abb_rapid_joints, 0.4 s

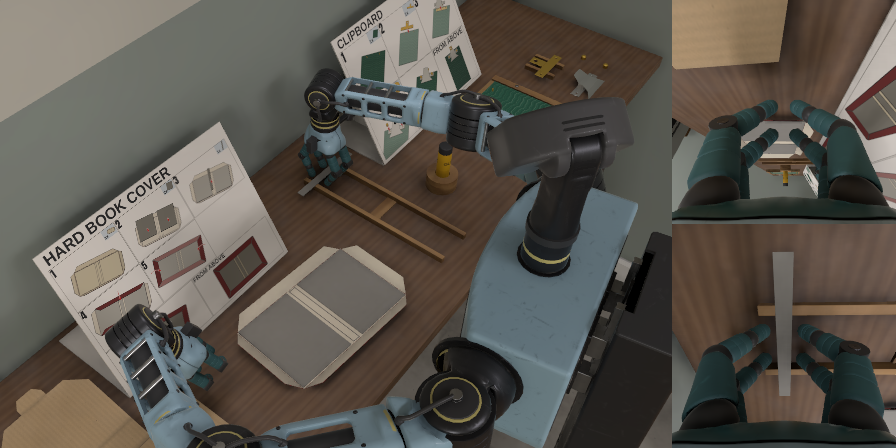R joints 66 39 -63 52 -111 87 19, 592 -371 20, 1 0 -100, -98 18 -1, 28, tips 19 -22 131, 19 22 131, -19 22 131, -19 -22 131. L joints 87 48 -101 81 -62 69 11, 513 179 66, -12 -45 -88, 97 -25 0, 12, tips 19 14 131, 19 -14 131, -19 -14 131, -19 14 131. Torso joints 709. Base. Camera -27 714 1205, 32 -59 -74, -88 -48 0
T_ROB_R: MoveAbsJ [66.2,39.3,-63.2,51.7,-111.2,86.6,19.0], vmax, fine, tool0;
T_ROB_R: g_MoveTo 27.7;
T_ROB_R: Set_thumb [18.6,-21.9,131.3];
T_ROB_R: Set_index [18.6,22.0,130.5];
T_ROB_R: Set_middle [-18.6,22.0,130.7];
T_ROB_R: Set_ring [-18.6,-22.3,131.3];
T_ROB_L: MoveAbsJ [87.3,47.7,-101.2,81.4,-61.7,69.1,11.0], vmax, fine, tool0;
T_ROB_L: g_MoveTo 11.6;
T_ROB_L: Set_thumb [18.6,13.7,131.3];
T_ROB_L: Set_index [18.6,-14.1,131.1];
T_ROB_L: Set_middle [-18.6,-14.1,131.1];
T_ROB_L: Set_ring [-18.6,14.2,131.1];
Set_torso [709.5];
Set_base [0.0,0.0,0.0];

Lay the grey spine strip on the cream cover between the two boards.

T_ROB_R: MoveAbsJ [66.3,39.3,-63.2,51.8,-111.2,86.8,19.1], vmax, fine, tool0;
T_ROB_R: g_MoveTo 23.0;
T_ROB_R: Set_thumb [18.6,-16.9,131.3];
T_ROB_R: Set_index [18.6,18.0,131.5];
T_ROB_R: Set_middle [-18.6,18.0,131.7];
T_ROB_R: Set_ring [-18.6,-16.3,131.3];
T_ROB_L: g_MoveTo 11.7;
T_ROB_L: Set_thumb [18.6,13.9,131.4];
T_ROB_L: Set_index [18.6,-14.4,131.5];
T_ROB_L: Set_middle [-18.6,-14.4,131.5];
T_ROB_L: Set_ring [-18.6,14.4,131.5];
